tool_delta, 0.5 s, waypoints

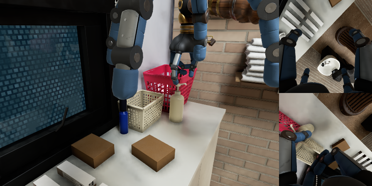R 189 202 752, 1 100 0, -63 0 -78, 122, tips 0 -74 179, -26 0 113, 0 67 179, 3 0 150. L 49 43 242, 0 100 0, 55 0 83, 195, tips 0 110 179, 110 0 179, 0 -110 179, -110 0 179. Camera 1561, 0 34 94, 100 0 0

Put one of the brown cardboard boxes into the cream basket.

R474595573500499507501t500500500i500500501m500501501r514500482 L500499500500500500500
